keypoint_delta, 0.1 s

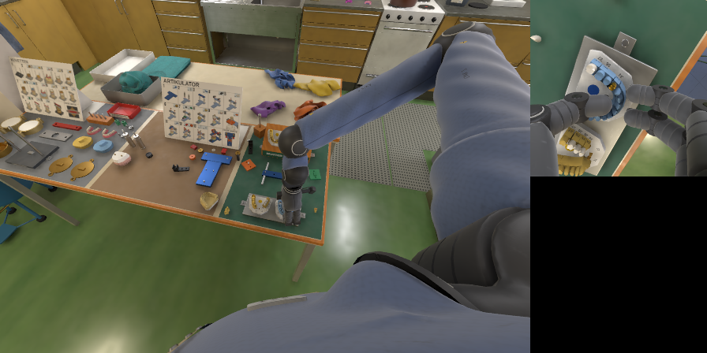R 87 749 404, 0 100 5, 13 5 -99, 14, tips 0 -19 159, 15 18 160, -15 17 160. Base. Head -20 52. Camera 792, 0 79 61, 100 0 0

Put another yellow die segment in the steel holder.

R502487500501499506500499492t500496500i500504500m500504500
